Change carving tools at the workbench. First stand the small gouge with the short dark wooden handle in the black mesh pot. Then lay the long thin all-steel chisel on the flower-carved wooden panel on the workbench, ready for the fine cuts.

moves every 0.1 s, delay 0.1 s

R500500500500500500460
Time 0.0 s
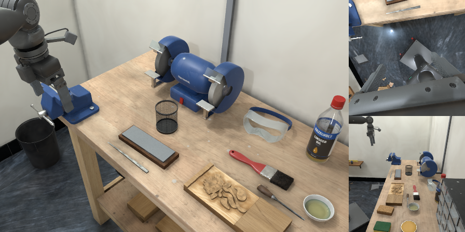C541 R425627418509600502579494438110e383575323

R507502500500502499460
R517505499500504498460
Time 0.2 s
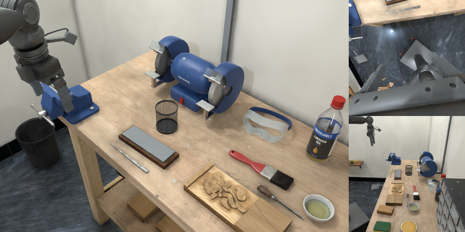C541 R425627418509600502579494438110e383575323

R533510498501507496500
R547515497501511493460
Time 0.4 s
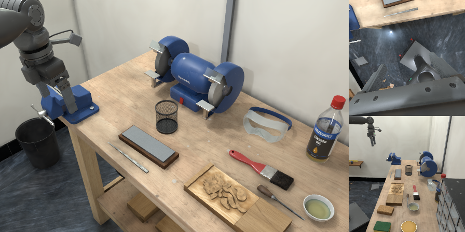C541 R429629418511599502576493436099e383575324

R559520496501515491460
R566522496501518489460
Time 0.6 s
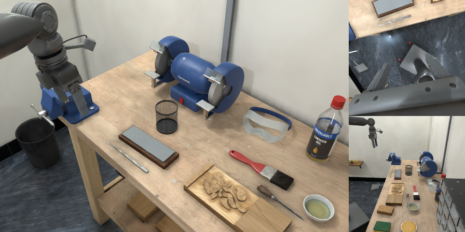C541 R440632417517599502570489429081e384576326

R569523495502520488460
R569524495502521487500
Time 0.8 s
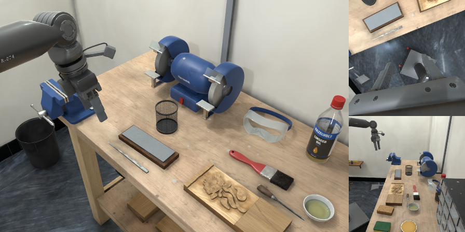C541 R453637416524597500559485421069e386576329

R569525495502522486500
R568525495502522485500
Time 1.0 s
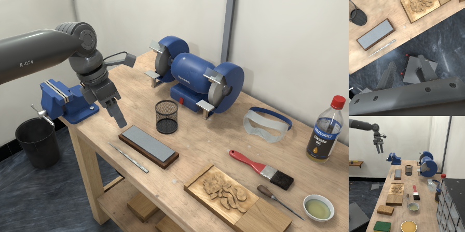C541 R467641415532595497545482413051e388576334

R568526495502523485500
R568526495502524485500
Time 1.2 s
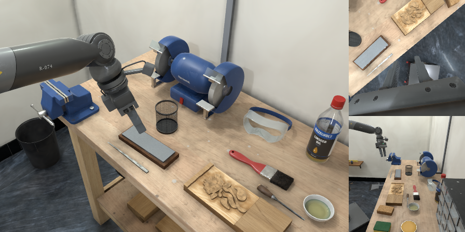C541 R481647413540591492529479407037e392578341

R568528496502524485500
R567528495502524485500
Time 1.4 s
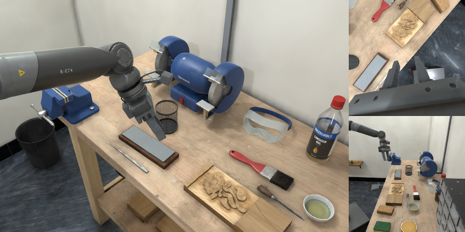C541 R494652412547587486511478403037e396580348

R566529496502524485500
R565530496502523485500
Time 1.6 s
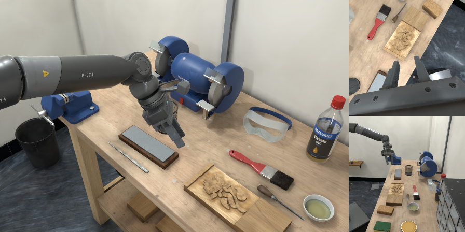C541 R508658411552582478492479402037e402584357

R564532496502523485500
R563533496502522486500
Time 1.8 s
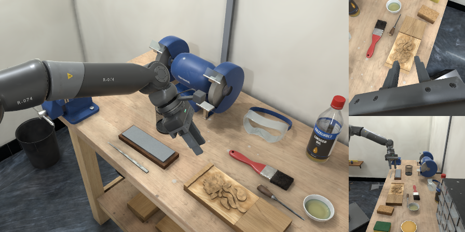C541 R520664410556577471475482405037e408590367

R562534496502521486500
R561536496502520487500
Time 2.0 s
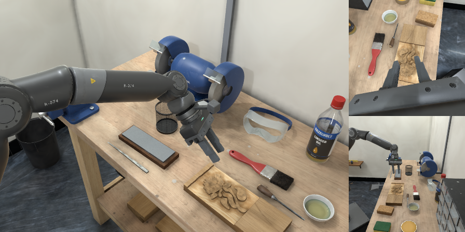C541 R533670409558573463459486410037e416598377

R558539497501519488500
R556542497501518489500
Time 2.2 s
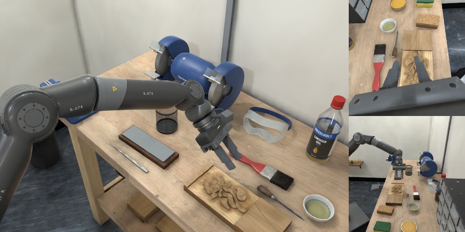C541 R545678408558568455446491416037e424609385

R550541498501515490500
R543539499501511492500
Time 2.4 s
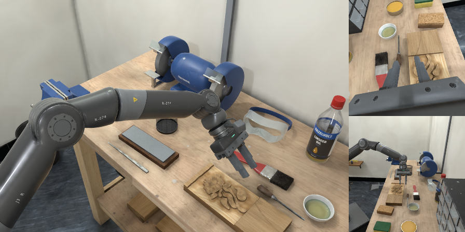C541 R556686408557564449436496424037e434622391

R531532500501506495500
R522525500
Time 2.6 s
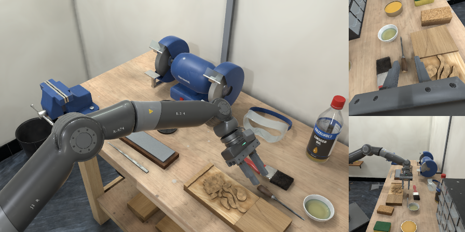C541 R564694408556562445430499428037e443634393

R512515500
hold
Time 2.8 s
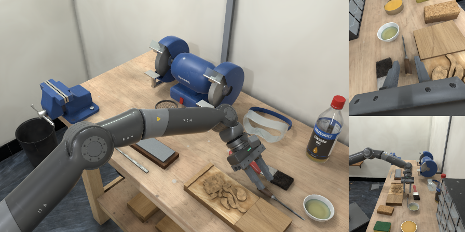C541 R568698408556562445430500429037e447641393

hold
hold
